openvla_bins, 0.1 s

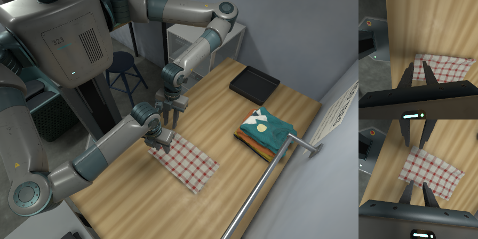R -68 121 803, 13 50 86, 91 28 -30, 32. L -41 20 889, -8 70 71, 91 35 -24, 32. Base. Camera 1608, 0 -57 -82

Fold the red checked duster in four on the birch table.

121 126 131 129 134 136 63 128 129 130 127 135 135 63 128 128 128
